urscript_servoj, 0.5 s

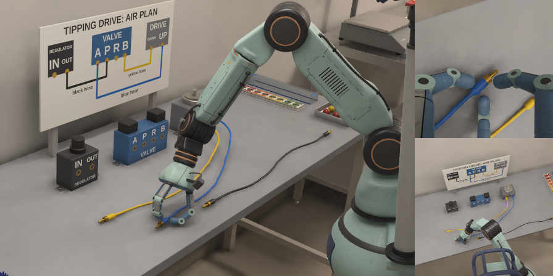R joints -2 34 111 -115 -35 109, 476 153 862, 13 53 -84, 94 19 27, 29, tips 0 -23 133, 19 12 133, -20 12 132. Torso joints 268. Base. Camera 76 1590 1769, 19 -89 -41, -96 -25 9
servoj([-0.0407, 0.5940, 1.9329, -2.0074, -0.6116, 1.9094])
rq_move(202)
set_thumb([0.000, -0.023, 0.133])
set_index([0.019, 0.012, 0.133])
set_middle([-0.020, 0.012, 0.132])
set_torso([0.268])
set_base([0.000, 0.000, 0.0000])

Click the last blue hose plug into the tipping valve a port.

servoj([-0.0417, 0.6124, 1.9269, -1.9870, -0.6052, 1.8882])
rq_move(204)
set_thumb([0.000, -0.020, 0.133])
set_index([0.017, 0.010, 0.133])
set_middle([-0.018, 0.011, 0.133])
set_base([0.000, 0.000, 0.0001])
